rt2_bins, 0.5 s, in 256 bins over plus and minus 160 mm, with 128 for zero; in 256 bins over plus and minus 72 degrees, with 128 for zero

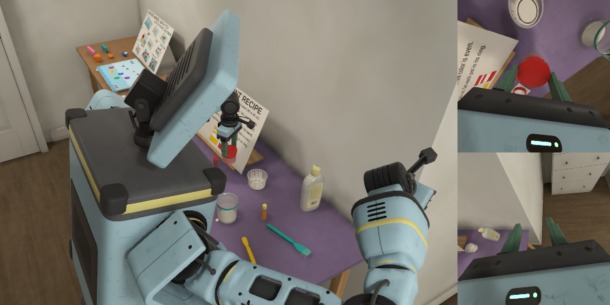R 560 -308 487, 80 16 -57, 21 -98 1, 50. L 463 407 172, -1 0 -100, -87 -49 1, 61. Base. Camera -162 -700 1127, 39 69 -61, 87 -49 0

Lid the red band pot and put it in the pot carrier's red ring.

0 128 128 128 128 128 128 140 93 213 127 129 127 154 137 128 128 128
